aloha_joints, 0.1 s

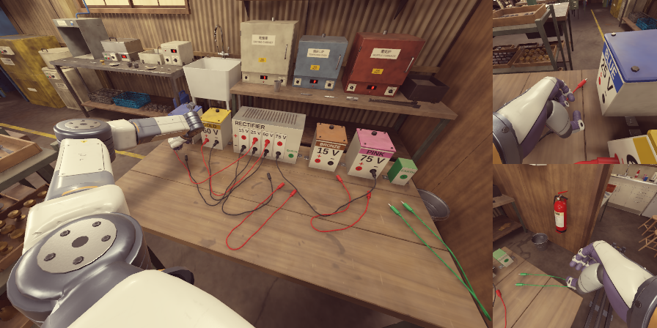R joints 113 66 -89 126 -115 95 -58, 525 -289 302, 42 28 -86, 55 -84 0, 22, tips 15 29 124, 21 65 126, 4 65 125, -12 66 122, -28 68 109. L joints 78 78 -95 76 -132 79 -31, 488 729 44, 41 27 -87, 63 -77 6, 12, tips 17 -28 106, 18 -66 108, 7 -44 74, -10 -40 66, -21 -40 59. Torso joints 664. Base. Head 39 41. Camera 116 53 543, 59 47 -66, 62 -78 0
[1.364, 1.360, -1.660, 1.320, -2.312, 1.381, -0.546, 0.12, 0.017, -0.028, 0.106, 0.018, -0.066, 0.108, 0.007, -0.044, 0.074, -0.010, -0.040, 0.066, -0.021, -0.040, 0.059, 1.980, 1.158, -1.548, 2.194, -2.007, 1.655, -1.020, 0.22, 0.015, 0.029, 0.124, 0.021, 0.065, 0.126, 0.004, 0.065, 0.125, -0.012, 0.066, 0.122, -0.028, 0.068, 0.109, 0.664, 0.000, 0.000, 0.000, 0.674, 0.719]

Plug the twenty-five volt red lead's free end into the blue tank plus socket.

[1.319, 1.361, -1.669, 1.192, -2.317, 1.299, -0.576, 0.12, 0.018, -0.028, 0.106, 0.018, -0.066, 0.108, 0.007, -0.044, 0.074, -0.010, -0.040, 0.066, -0.021, -0.039, 0.059, 1.979, 1.157, -1.549, 2.193, -2.007, 1.655, -1.021, 0.22, 0.015, 0.028, 0.124, 0.021, 0.065, 0.126, 0.004, 0.065, 0.125, -0.012, 0.066, 0.122, -0.027, 0.068, 0.109, 0.664, 0.000, 0.000, 0.000, 0.675, 0.720]
